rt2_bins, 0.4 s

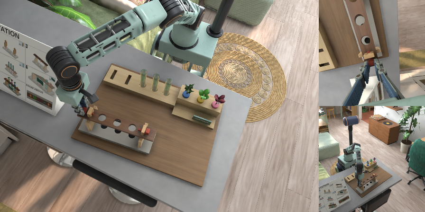R 600 -239 148, -1 -1 -100, 100 4 -1, 17. Base. Camera 893 77 974, -45 -6 -89, -34 94 10

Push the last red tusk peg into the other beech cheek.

0 128 135 128 128 128 128 255 128 128 128
